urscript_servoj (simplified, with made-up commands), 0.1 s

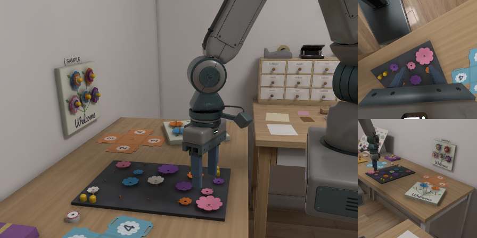R joints -46 26 -10 127 10 28 39, 378 236 865, 1 1 -100, 20 98 1, 59. Torso joints 501. Base. Camera 199 814 1175, 37 -89 -28, -93 -38 -2
servoj([-0.7956, 0.4460, -0.1827, 2.2111, 0.1684, 0.4874, 0.6870])
rq_move(119)
set_torso([0.501])
set_base([0.000, 0.000, 0.0000])

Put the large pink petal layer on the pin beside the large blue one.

servoj([-0.8702, 0.4798, -0.1781, 2.1993, 0.1813, 0.4662, 0.7726])
set_base([0.000, 0.000, 0.0003])
